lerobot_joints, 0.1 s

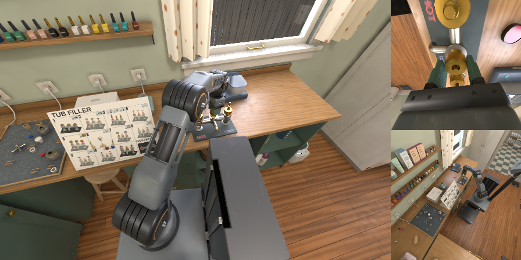R joints 119 49 69 0 62 -137, -219 -501 147, 0 0 -100, 30 -95 0, 43. Torso joints 579. Base. Head -95 52. Camera -67 91 739, -5 -61 -79, -100 9 0
{"j1.pos": 119.1, "j2.pos": 49.0, "j3.pos": 69.0, "j4.pos": 0.0, "j5.pos": 62.2, "j6.pos": -136.7, "grip.pos": 46, "t1.pos": 578.6, "forward.pos": 0.0, "left.pos": 0.0, "turn_left.pos": 0.0, "pan.pos": -94.9, "tilt.pos": 51.9}

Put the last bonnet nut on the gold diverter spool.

{"j1.pos": 119.1, "j2.pos": 49.1, "j3.pos": 69.0, "j4.pos": 0.0, "j5.pos": 62.2, "j6.pos": -139.2, "grip.pos": 35, "t1.pos": 578.6, "forward.pos": -0.1, "left.pos": 0.0, "turn_left.pos": 0.0, "pan.pos": -94.8, "tilt.pos": 52.0}
